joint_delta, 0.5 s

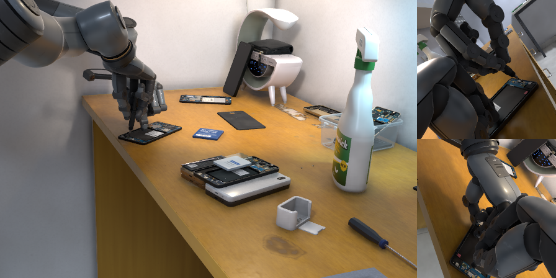R joints 17 41 -56 108 14 -51 41, 496 -79 59, 0 1 -100, 89 46 0, 0, tips 21 40 122, 24 52 123, 6 56 125, -14 43 56. L joints 37 11 -34 49 100 -60 -93, 548 -53 16, 0 -47 -88, 1 88 -47, 0, tips 23 -44 81, 23 -40 120, 6 -44 75, -13 -40 67. Torso joints 722. Base. Camera 20 -1060 377, 54 78 -32, 83 -56 4

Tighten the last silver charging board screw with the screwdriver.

R429291559413209215872500t500521490i499492496m500483490r500500500 L504492501480499501485500t500500499i500502499m500500501r500500500 B500500500
